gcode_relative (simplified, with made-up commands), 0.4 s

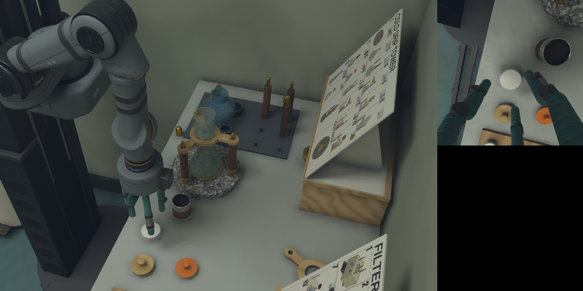R 337 -180 838, -1 0 -100, 48 88 0, 68. Camera 726 -842 1852, -21 67 -72, 95 30 0

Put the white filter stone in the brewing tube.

G91 G1 X-0.3 Y0.5 Z-3.3
